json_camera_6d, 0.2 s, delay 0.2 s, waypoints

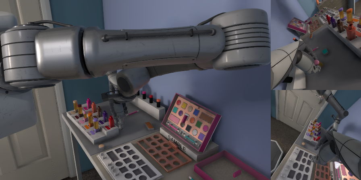R -62 120 874, 3 92 39, -40 -35 85, 14, tips 15 30 134, 16 72 136, 7 47 80, -11 43 71. L -96 60 1317, 3 92 39, -66 -28 70, 10, tips 15 -31 134, 17 -69 135, 7 -47 80, -11 -43 71. Camera 614, -3 -92 -39
{"right": {"position": [-0.062, 0.120, 0.874], "rotation": [-0.918, 0.179, -0.354, -0.395, -0.349, 0.849], "gripper": 0.014, "thumb": [0.015, 0.030, 0.134], "index": [0.016, 0.072, 0.136], "middle": [0.007, 0.047, 0.080], "ring": [-0.011, 0.043, 0.071]}, "left": {"position": [-0.096, 0.060, 1.317], "rotation": [-0.751, 0.280, -0.598, -0.660, -0.279, 0.698], "gripper": 0.010, "thumb": [0.015, -0.031, 0.134], "index": [0.017, -0.069, 0.135], "middle": [0.007, -0.047, 0.080], "ring": [-0.011, -0.043, 0.071]}}

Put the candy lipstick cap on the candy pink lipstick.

{"right": {"position": [-0.061, 0.120, 0.875], "rotation": [-0.918, 0.181, -0.353, -0.396, -0.350, 0.849], "gripper": 0.014, "thumb": [0.015, 0.029, 0.134], "index": [0.016, 0.071, 0.136], "middle": [0.007, 0.047, 0.080], "ring": [-0.011, 0.043, 0.071]}, "left": {"position": [-0.096, 0.060, 1.317], "rotation": [-0.757, 0.280, -0.591, -0.653, -0.282, 0.703], "gripper": 0.006, "thumb": [0.015, -0.034, 0.134], "index": [0.017, -0.065, 0.135], "middle": [0.006, -0.047, 0.079], "ring": [-0.011, -0.043, 0.070]}}
